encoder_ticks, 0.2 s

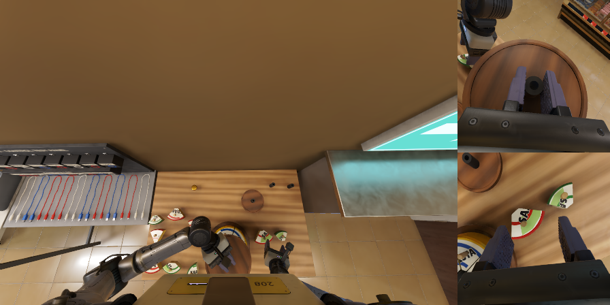R joints -30 41 -63 111 -45 -69 -71, 56 -222 1021, 49 -18 -85, -34 -94 0, 64. L joints -7 29 -60 127 65 -81 105, 39 2 1200, -67 -55 -50, -64 77 0, 23. Torso joints 755. Base. Head 0 69. Camera 216 0 1878, 36 0 -93, 0 -100 0
1711,2514,1337,3307,1533,1258,1236,64,1968,2378,1361,3492,2791,1122,3240,23,755,0,0,2048,2047,2830

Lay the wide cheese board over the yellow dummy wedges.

1711,2514,1337,3307,1533,1258,1236,64,1969,2378,1361,3488,2792,1123,3236,0,755,0,0,2048,2046,2830
